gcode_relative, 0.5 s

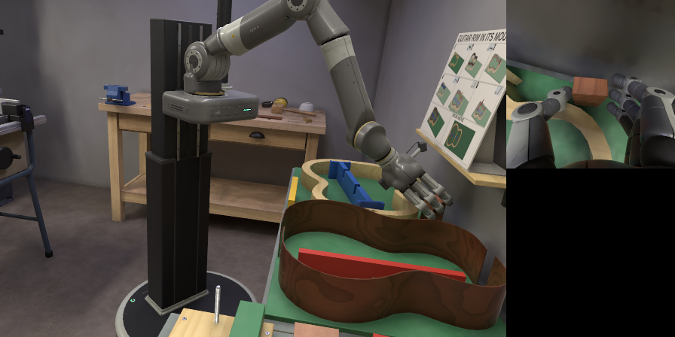R 735 302 946, 53 55 -64, 76 -65 7, 65, tips 0 -45 176, 30 44 178, 0 44 178, -30 44 178. Base. Camera 1114 -776 1346, -68 66 -32, 68 73 7

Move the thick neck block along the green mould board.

G91 G1 X0.2 Y1.3 Z-1.5 A0.0 B0.0 C0.0 S60.3
M100 (thumb) 0.0 8.6 0.0
M100 (index) 0.0 -8.5 0.0
M100 (middle) 0.0 -8.5 0.0
M100 (ring) 0.0 -8.5 0.0
